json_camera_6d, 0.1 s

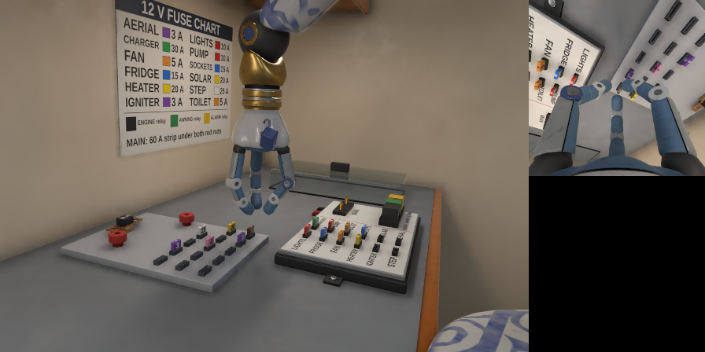R -10 44 618, -4 98 21, -92 -12 37, 18, tips 0 -17 146, 15 9 147, -14 9 146. Base. Camera 254, 5 -98 -21
{"arm": {"position": [-0.010, 0.044, 0.618], "rotation": [-0.383, 0.184, -0.905, -0.923, -0.116, 0.367], "gripper": 0.018, "thumb": [0.000, -0.017, 0.146], "index": [0.015, 0.009, 0.147], "middle": [-0.014, 0.009, 0.146]}, "base": [0.000, 0.000, 0.000]}

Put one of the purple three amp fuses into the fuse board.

{"arm": {"position": [-0.035, 0.057, 0.616], "rotation": [-0.379, 0.186, -0.907, -0.924, -0.126, 0.360], "gripper": 0.018, "thumb": [0.000, -0.018, 0.146], "index": [0.015, 0.008, 0.147], "middle": [-0.015, 0.009, 0.146]}, "base": [0.000, 0.000, 0.000]}
